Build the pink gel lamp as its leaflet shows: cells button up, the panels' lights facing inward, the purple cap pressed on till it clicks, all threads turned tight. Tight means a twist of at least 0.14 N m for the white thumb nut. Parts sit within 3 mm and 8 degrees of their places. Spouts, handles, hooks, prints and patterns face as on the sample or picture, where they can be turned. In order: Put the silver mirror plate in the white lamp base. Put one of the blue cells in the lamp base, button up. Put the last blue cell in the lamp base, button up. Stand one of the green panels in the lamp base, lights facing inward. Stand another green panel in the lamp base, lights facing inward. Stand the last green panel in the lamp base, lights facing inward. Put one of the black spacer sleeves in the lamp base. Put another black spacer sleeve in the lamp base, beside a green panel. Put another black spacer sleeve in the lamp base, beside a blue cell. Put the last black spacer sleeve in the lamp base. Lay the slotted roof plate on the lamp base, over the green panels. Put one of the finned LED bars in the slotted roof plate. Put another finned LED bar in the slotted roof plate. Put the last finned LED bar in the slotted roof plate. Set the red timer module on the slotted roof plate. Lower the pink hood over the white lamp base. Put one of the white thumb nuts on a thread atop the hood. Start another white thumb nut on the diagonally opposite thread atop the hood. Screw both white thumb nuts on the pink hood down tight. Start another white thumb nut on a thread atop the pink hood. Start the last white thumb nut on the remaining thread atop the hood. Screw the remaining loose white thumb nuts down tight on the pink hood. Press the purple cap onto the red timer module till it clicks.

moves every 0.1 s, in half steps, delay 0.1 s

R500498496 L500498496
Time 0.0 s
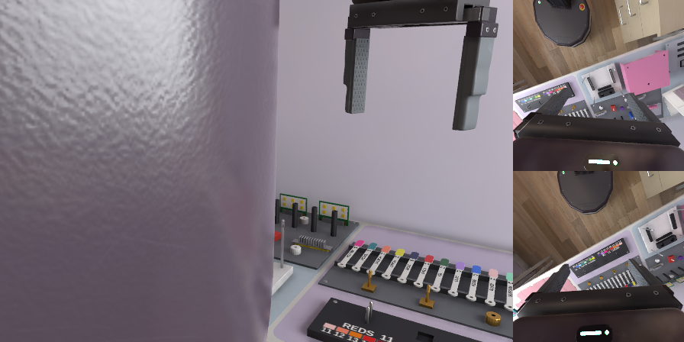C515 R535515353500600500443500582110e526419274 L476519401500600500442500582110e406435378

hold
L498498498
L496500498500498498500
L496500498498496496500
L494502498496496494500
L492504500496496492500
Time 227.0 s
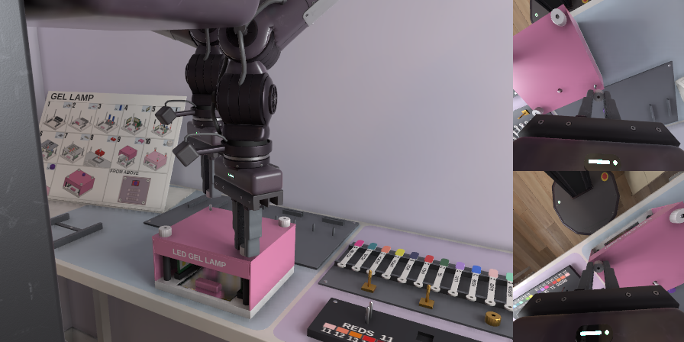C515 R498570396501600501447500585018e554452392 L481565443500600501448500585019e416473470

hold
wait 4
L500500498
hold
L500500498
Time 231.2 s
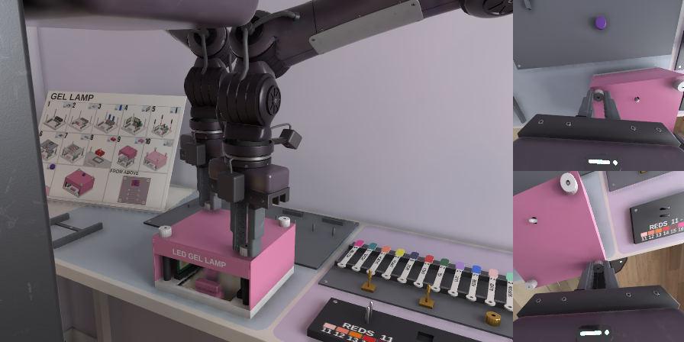C515 R498570396499600500560501420018e565477376 L480570442499600500560500420019e427461473

R502500498500612502500e502506492 L502500498500614498500
R502500498500614500500e502504496 L502500498500614500500
R502500498498614500500e502500498 L502500498500614500500e510492501
R502500498500614502500e502500498 L502500498500614500500
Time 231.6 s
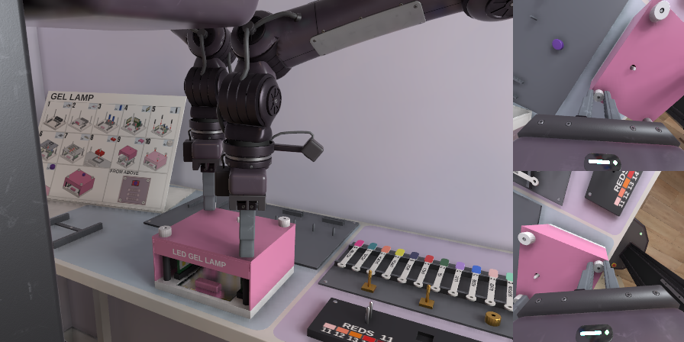C515 R498570396499600501479501402018e566478375 L480570442499600500478500402019e430457474

R502500498500614500500e500494504 L502500498500614498500e498504500
R502500498498614500500e498500502 L502500498500614498500
R500500498500614500500e500500500 L502500498500614500500e508494502
R500500498500606500500e500502500 L502500498500606500500
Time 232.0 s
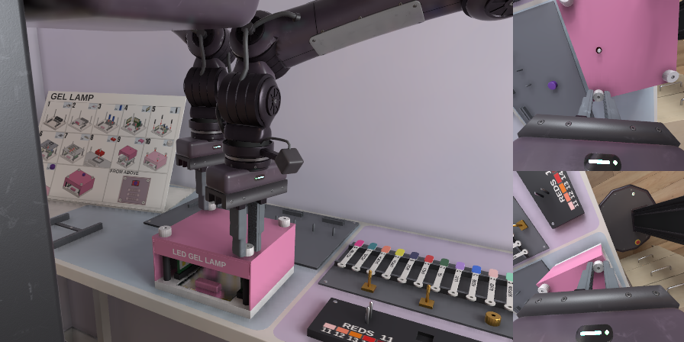C515 R498570396499600501412500453018e565478376 L480570442500600500412500453019e431456474

R500500498500566502500 L502500498500566500500
R500500498500524502500
hold
R500500498500500500500
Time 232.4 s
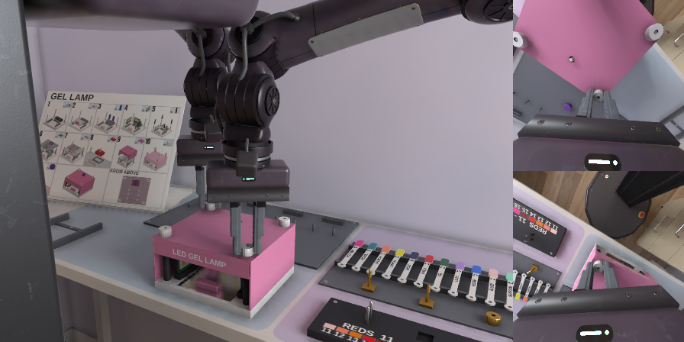C515 R498570396500600502400500491018e565478375 L480570442500600500400500492019e432455474

hold
hold
L500498498500500500500
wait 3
R500500498500500500510 L500498498500500500510
R500500498500500500508 L500498498500500500507
hold
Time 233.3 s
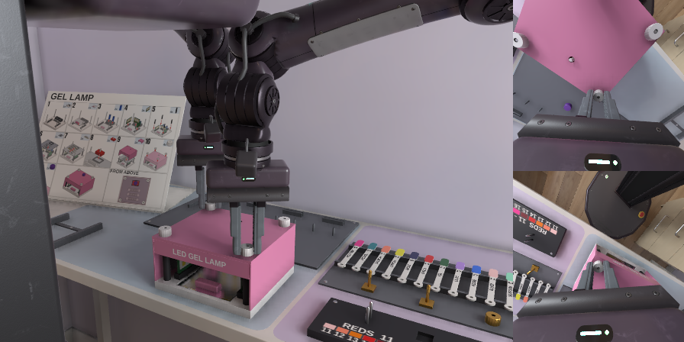C515 R498570396500600501400500491018e565478375 L480570442500600500400500492019e431455474

hold
hold
R500500496
R500500496500496500500 L500500496500496500500
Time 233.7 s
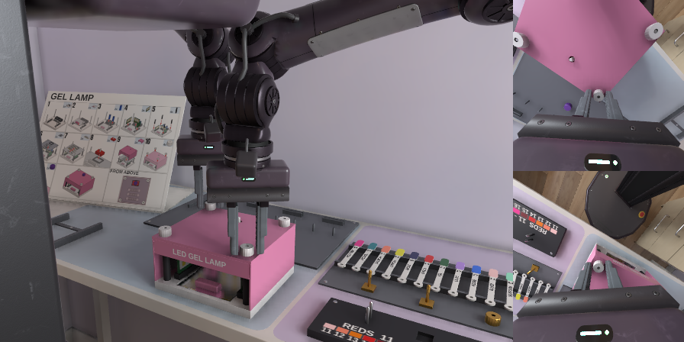C515 R498570396500600501400500491026e565478375 L480570442500600500400500492026e431455474

R500498496500460500500 L500500496502458500500
R500498498500416500500 L500500496502412500500
R500498498502392500500e501464518 L500498496500390500500
R500498498502386500500 L500498500500384500500
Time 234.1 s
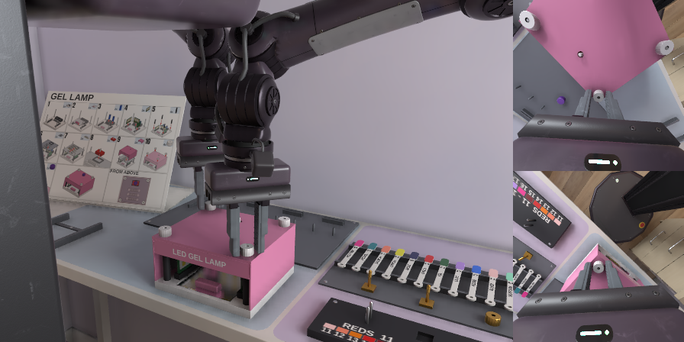C515 R498570396499600501408500461026e565476377 L480570442500600500408500460026e430457474

R498496498500386500500 L500498498500384500500
R498498496500386500500e491460524 L500498496500384500500
R500498498500384500500 L500498498500382500500e490516497
R502498498500384500500 L500500498500382500500
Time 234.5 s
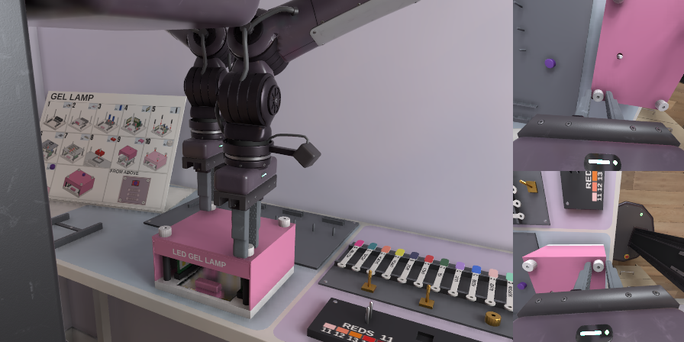C515 R498570396498600501481500402026e563465383 L480570442500600500483500401026e425463473

R500498498502386500500 L500500498502384500500
R500500496502386500500 L500498496500384502500
R500500496500386500500e477458525 L502498498500382500500
R500498498500386500500 L500498498502382500500
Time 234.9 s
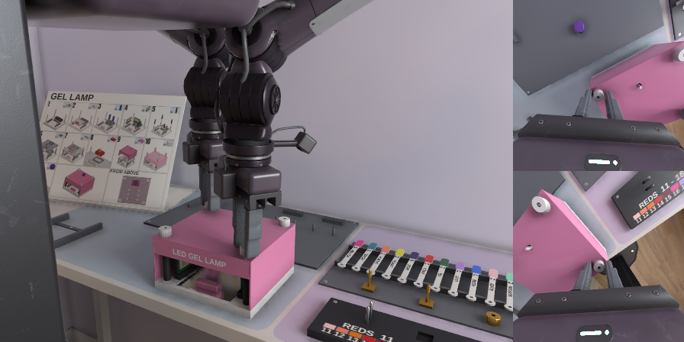C515 R498570396498600500554501416026e560460387 L480570442500600499557500418026e422466472

R500498498502384500500 L500498498500384500500e492512496
R500498496502384500500e479468517 L500498496500384500500
R502498498502386500500e490482509 L502500496500382500500
R502500498500386500500e502498502 L502500496500384500500
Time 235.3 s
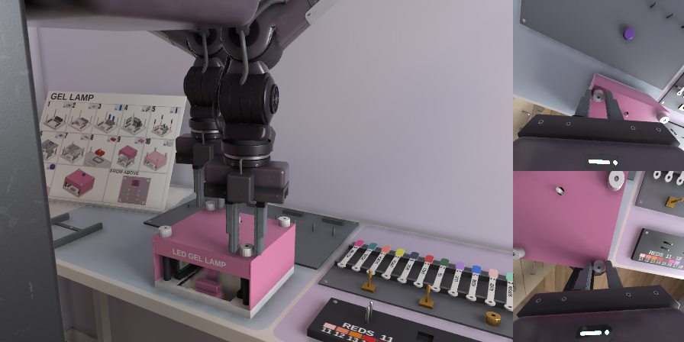C515 R498570396499600499600501498026e553451392 L480570442500600499600500503026e419471471

R502500498500386500500e504502500 L500498498500384502500
R500500498500386500500e500500502 L500498498500382502500
R500498498502386500500e502500500 L500498498500382500500
R500498498502384500500e504502498 L498500498500384500500
